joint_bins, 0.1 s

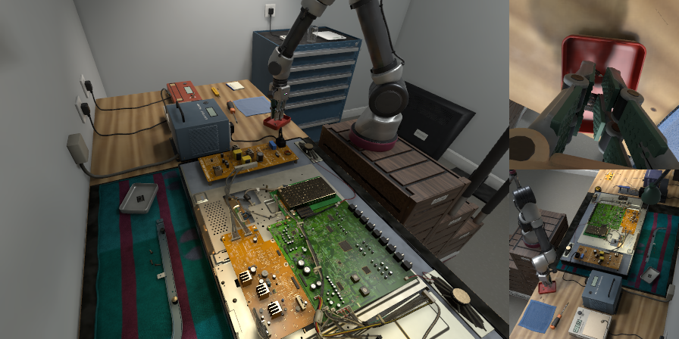R joints 42 25 129 0 27 -57, 523 -410 853, 0 1 -100, 26 -97 -1, 11. Camera 1069 546 1430, -32 -70 -64, -92 40 3

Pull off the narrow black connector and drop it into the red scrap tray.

128 129 128 128 127 128 1
